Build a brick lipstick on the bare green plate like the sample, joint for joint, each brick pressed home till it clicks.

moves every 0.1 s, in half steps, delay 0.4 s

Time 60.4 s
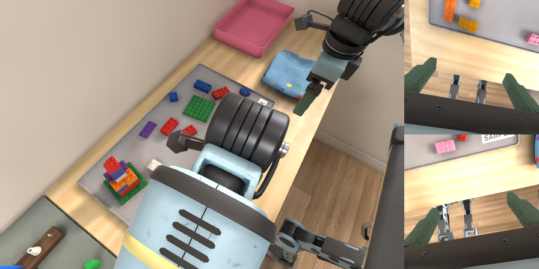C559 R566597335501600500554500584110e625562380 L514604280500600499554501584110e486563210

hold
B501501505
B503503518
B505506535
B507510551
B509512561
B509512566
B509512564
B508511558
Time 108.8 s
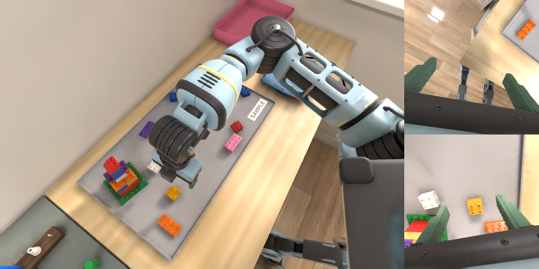C559 R490646298500600500586500449077e541581358 L495604224501600499522501597110e496566149

R490516450
R496510474
hold
hold
hold
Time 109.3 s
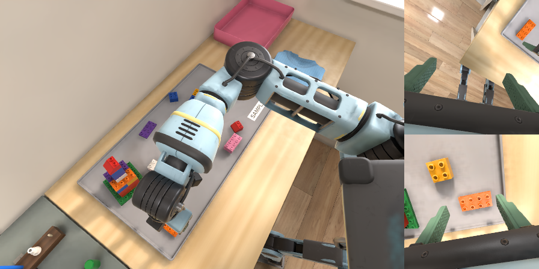C559 R486652274500600501583500445077e526584340 L495604224501600499522501597110e496566149

R498518501500502500500
R498536501
R501542502
R501532502
R500516500
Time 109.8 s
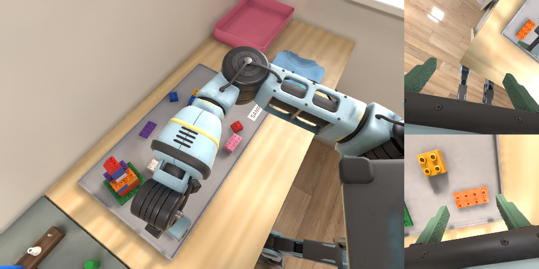C559 R486653272500600500583500445077e525585337 L495604224501600499522501597110e496566149

hold
R500500500
R500500500500500500475
R500502500
hold
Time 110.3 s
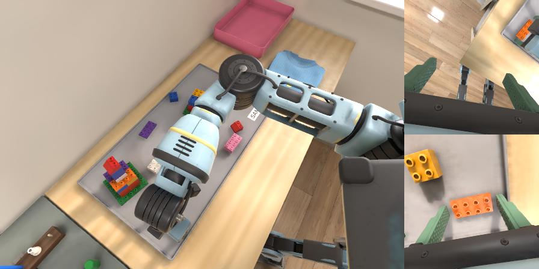C559 R485661273500600500583500444077e524589337 L495604224501600499522501597110e496566149

hold
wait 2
R503478512500490500500
R506456530500476500500
R514448559500462500500e531468550
R521456587500452500500e549474573
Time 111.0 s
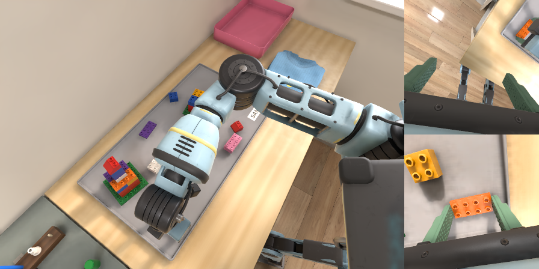C559 R485661273500600500583500444063e524589337 L495604224501600499522501597110e496566149

R523466603500450500500e561480581
R524474607500448500500
R524478607502448499500
R524482607502448499500
R524480607502448499500
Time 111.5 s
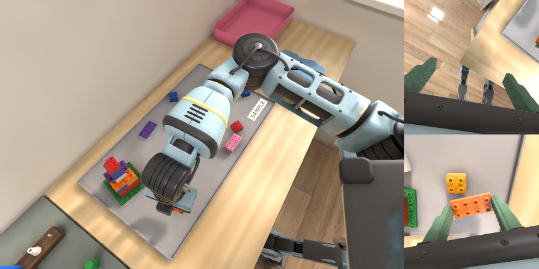C559 R489651287500600500596500472063e531584347 L495604224501600499522501597110e496566149

R525482609502448499500
R525484609502446499500
R525486609502446499500e572500539 Le501500502
R525486609502448499500e573500535
R524486607502448499500e565504527
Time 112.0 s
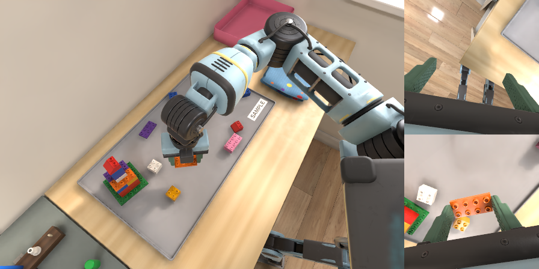C559 R496645316500600500598500520063e550583367 L495604224501600499522501597110e496565149

R525488609502446499500e564506524
R524492607501448497500e555508518
R523492603499448498500e552510515
R522496595500448500500e546508511
R520506574502458499500
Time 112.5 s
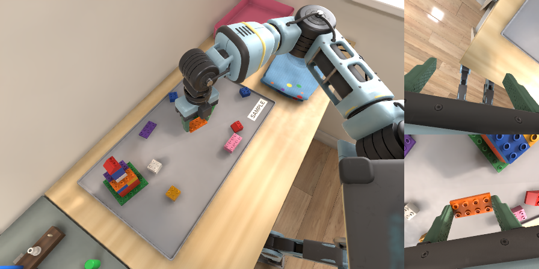C559 R502642343500600500580500560063e570584377 L495604224501600499522501597110e496565149

R512514549502470499500
R505512524502484499500
hold
hold
hold
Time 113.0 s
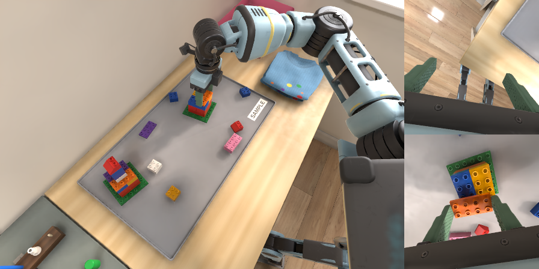C559 R508641369500600500543500590063e583586381 L495604224501600499522501597110e496565149

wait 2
R499500498
hold
R497500499
hold
R500500500
hold
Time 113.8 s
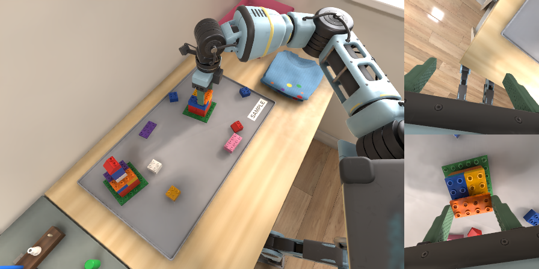C559 R508642371500600500539499592063e584587381 L495604224501600499522501597110e496565149

R500502500
R500506500
R500510500
R500510500
R500508500
R500508500
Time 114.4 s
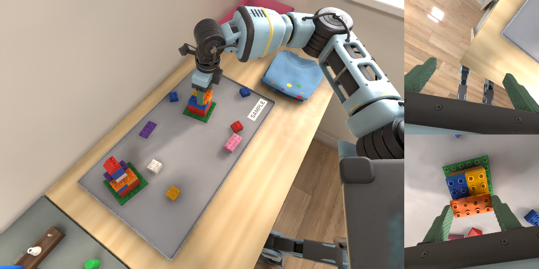C559 R508642371500600500539499592063e584587381 L495604224501600499522501597110e496565149

R500508500
R500508500
hold
hold
R501516502500498500500
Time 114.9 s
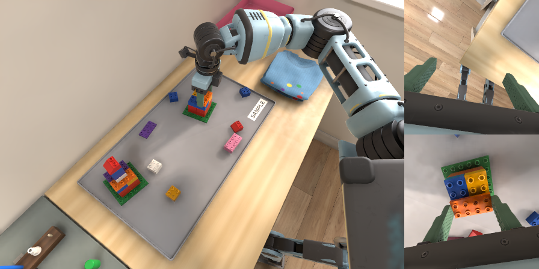C559 R508644371500600500539500592063e584587381 L495604224501600499522501597110e496565149

R501522502
R501526502
R501528502
R500524500
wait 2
R501512502
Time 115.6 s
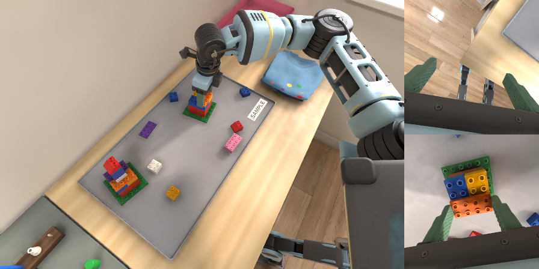C559 R508645371499600501539500592063e584588381 L495604223500600499522501597110e496565149

R501502502499500498511
R500500500
R500498500
hold
hold
hold
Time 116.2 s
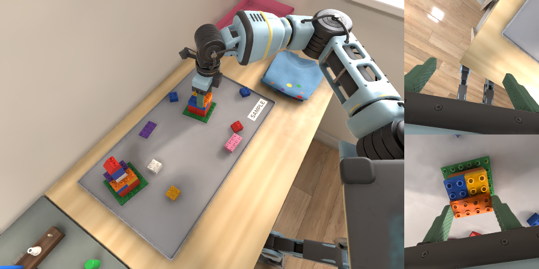C559 R508645371500600500539500592065e584588381 L495604224501600499522501597110e496565149

R492478497
R481460491500500500503
R454462478
R429480464500502500500e428480478
R415496457e412482471
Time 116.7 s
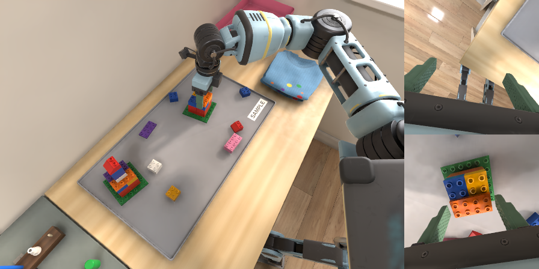C559 R508645371500600500539500592074e584588381 L495604224501600499522501597110e496565149

R413506456500502500500e412490465
R413514456
R416520459500502500500
R416522459501502502500
R419528460501502502500
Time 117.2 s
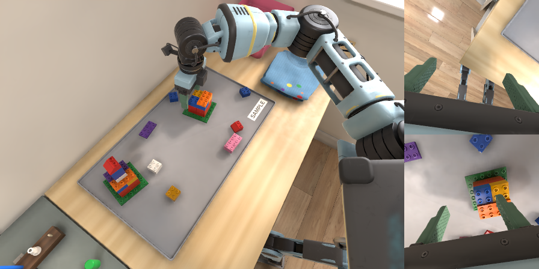C559 R496638365500600500540500592077e570584377 L495604224501600499522501597110e496565149

R424534462
R432540467500502500500
R455542480
R481538491
R496524500
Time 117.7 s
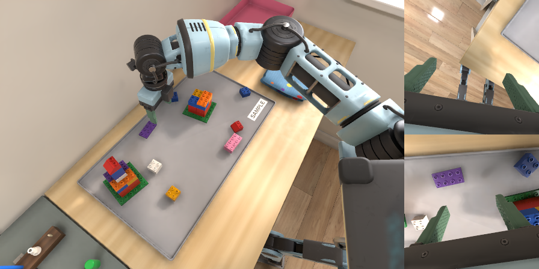C559 R471644353501600500541499591077e547585364 L495604224501600499522501597110e496566149

hold
hold
hold
R496508502501502502500
R494518502
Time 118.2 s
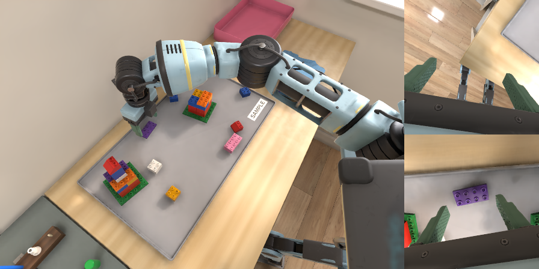C559 R461653348501600500542499591077e537590355 L495604224501600499522501597110e496566149

R496526500
R497528499
R500528500
R501524502498500501500
R500514500
R500504500
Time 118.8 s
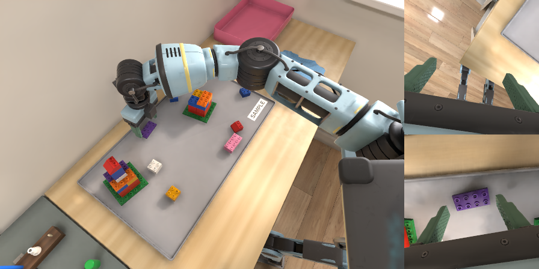C559 R460656348500600501543499590077e536592355 L495604224501600499522501597110e496566149

hold
R500500500500500500475
hold
hold
hold
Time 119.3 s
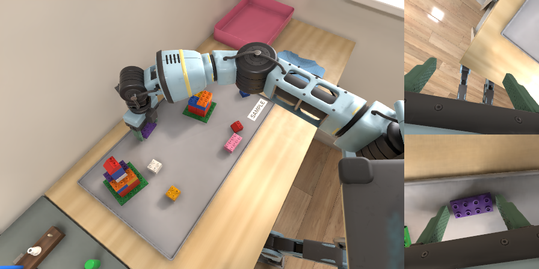C559 R460661348500600500543500590077e536595355 L495604224501600499522501597110e496566149

hold
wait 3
R515480509
R530460520500498500500
R551446535e553462550
R568446544500498500500
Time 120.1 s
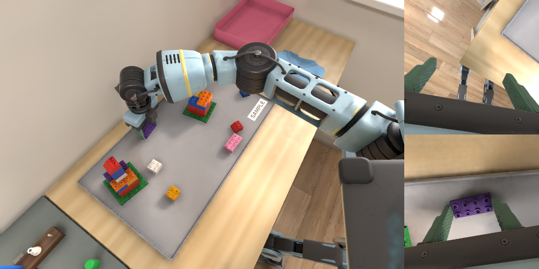C559 R460661348500600500543500590063e536595355 L495604224501600499522501597110e496566149

R576444549
R579448550501498497500
R581452551501496497500
R581458551
R580468552499498498500
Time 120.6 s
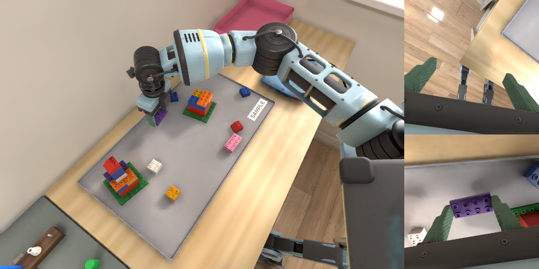C559 R472650356499600500542500591063e547588364 L495604224501600499522501597110e496565149

R576480549
R556504535499498498500
R533520521
R515518509
hold
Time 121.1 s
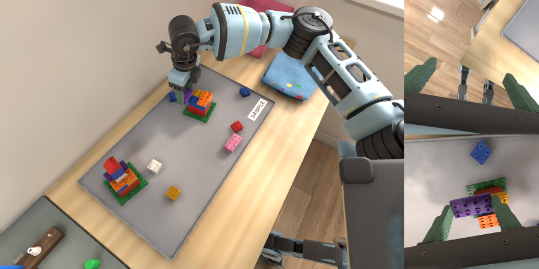C559 R494639370500600500540500592063e569584377 L495604224501600499522501597110e496565149

R500502500
hold
hold
hold
R500502500
R499506503
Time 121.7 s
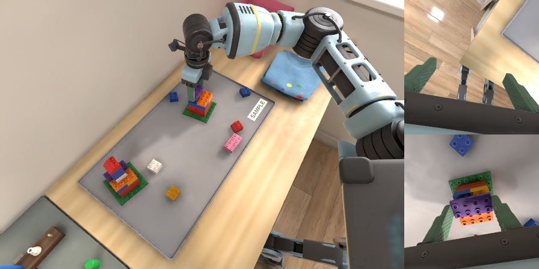C559 R500641374500600500539500592063e577586380 L495604224501600499522501597110e496565149

R499512503
R500514500
hold
R502504499
R502504499
R500508500
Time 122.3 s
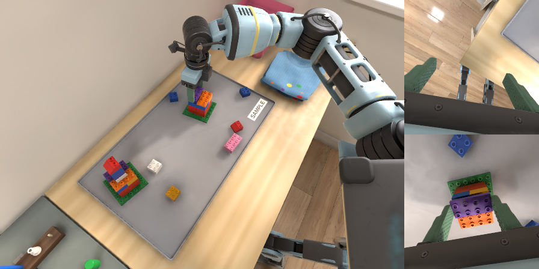C559 R500643374501600500539500592063e577587380 L495604224501600499522501597110e496565149

R500508500
R500508500
hold
hold
R500514500
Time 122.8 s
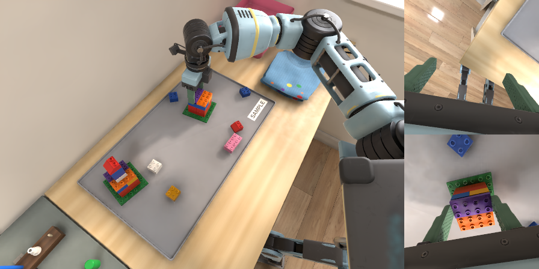C559 R501645374500600500539500592063e577587380 L495604224501600499522501597110e496565149

R500522500
R500526500
R500528500
R500526500
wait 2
R500512500
R500502500500500500511
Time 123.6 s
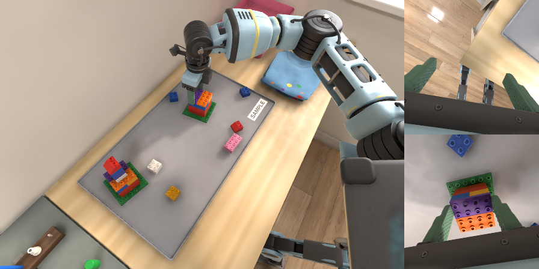C559 R501646374500600500539500592063e577588380 L495604223500600499522501597110e496565149

R500500500
hold
hold
hold
hold
R498474496e497484499 Le500500500
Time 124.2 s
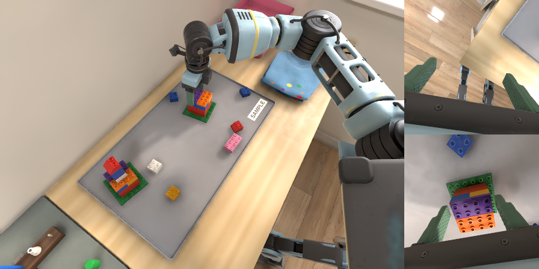C559 R500646374500600500539500592074e577588380 L495604224501600499522501597110e496565149

R495450489500502500471
R481448460500504500500
R467464431499504498500
R459488415499504498500
R455508411500504500500
R455522411500504500500e441492472
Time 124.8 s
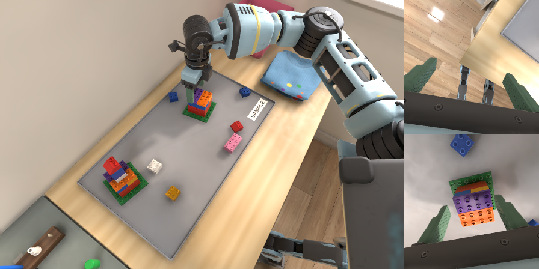C559 R500640373500600500539500592067e577585380 L495604224501600499522501597110e496565149

R456526410500504500500
R457526412500506500500
R457530412
R456532414498504501500
R456534414499504503500
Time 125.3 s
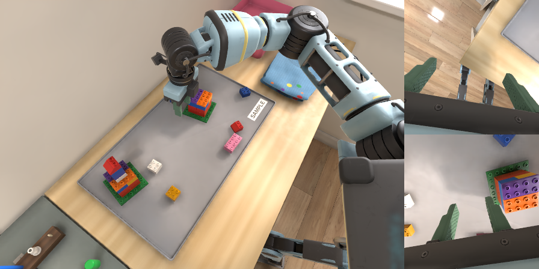C559 R490638352501600500543499590045e563582374 L495604224501600499522501597110e496565149

R459534417501506502500
R462534423
R471530440498504501500e457510459
R481522458e473504472
R490512480
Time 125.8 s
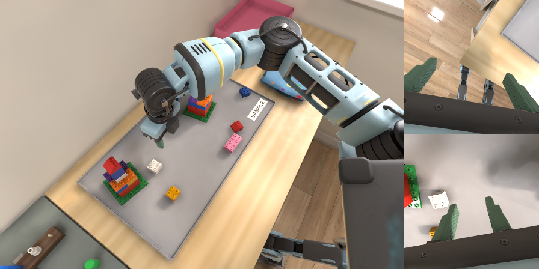C559 R478646328500600500547499588045e546585363 L495604224501600499522501597110e496565149

R497504493500500500500
hold
hold
R499516503500498500500
R497532503
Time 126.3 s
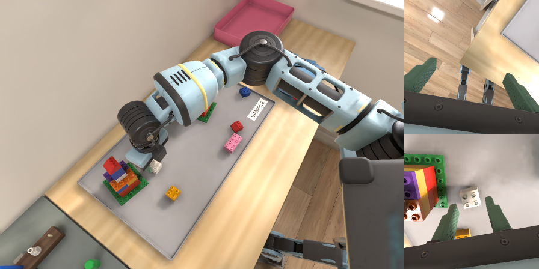C559 R471653314500600500550500587045e536587354 L495604224501600499522501597110e496565149

R496534502500498500500
R498526501
R500514500
hold
R500500500
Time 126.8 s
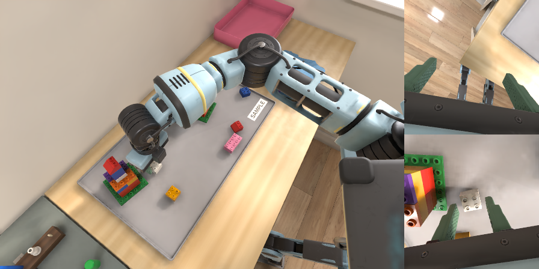C559 R471656314500600500549500587045e536589354 L495604224501600499522501597110e496565149

R500500500500500500475
R500502500
hold
hold
hold
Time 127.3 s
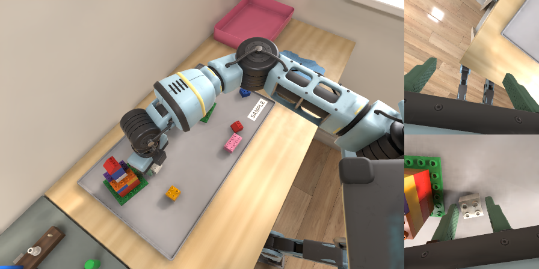C559 R471660314500600500549500587045e535591353 L495604224501600499522501597110e496565149

hold
R506480510
R514460524500498500500
R527448545500496500500
R540452566500496500500
R543456579500496500500
R546464581499496498500
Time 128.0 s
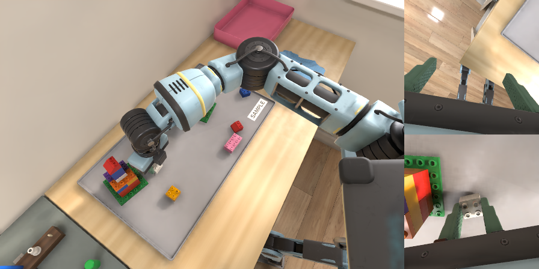C559 R471658315500600500549499587030e536590354 L495604224501600499522501597110e496565149

R546466581499496498500e564484545
R547470582500496500500e562486541
R547472582502496499500e565492536
R548476584502496499500e568494533
R548478584500496500500
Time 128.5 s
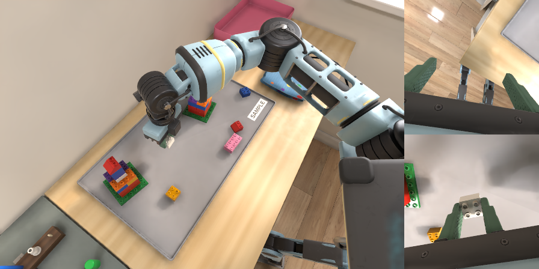C559 R481646332500600500545500589030e550585366 L495604224501600499522501597110e496565149

R549482583499496498500
R547486582502496499500
R542494576502496499500
R532504558500496500500
R523512540
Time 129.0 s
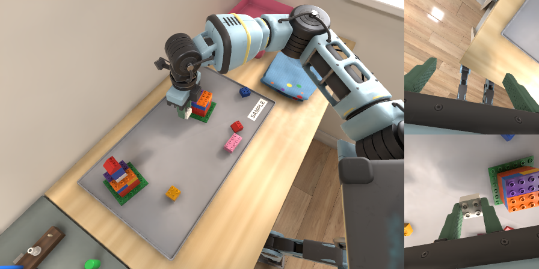C559 R494639354500600500542500591030e568583376 L495604224501600499522501597110e496566149

R512510519
R502504506
hold
R500500500
hold
